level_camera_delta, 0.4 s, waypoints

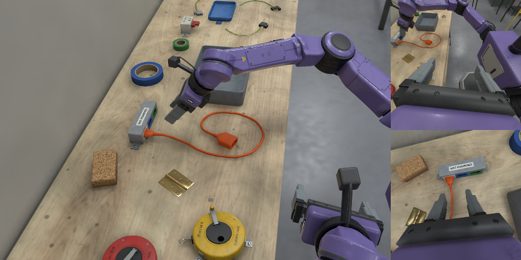R -100 730 855, -59 79 13, 22 0 98, 46. L 192 552 401, 19 51 84, 95 12 -28, 94. Camera 827, -4 68 73, 100 5 0

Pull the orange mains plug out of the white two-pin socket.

R472536498501501501500 L500500501
